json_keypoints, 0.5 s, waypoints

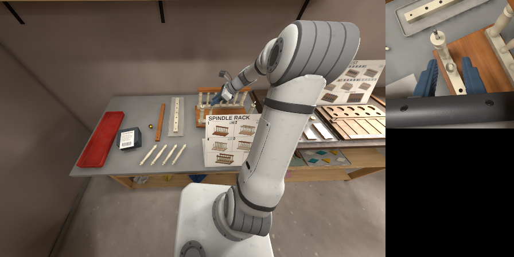R 588 81 221, 14 58 -80, 97 -24 0, 32. Base. Camera -2 156 706, 62 5 -79, 8 -100 0
{"arm": {"points": [570.6, 11.1, 316.9, 562.4, 87.5, 221.0, 613.3, 75.0, 221.0]}, "base": [0.0, 0.0, 0.000]}

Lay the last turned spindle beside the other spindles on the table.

{"arm": {"points": [570.8, 11.5, 272.3, 562.0, 87.4, 176.1, 612.9, 75.1, 176.0]}}
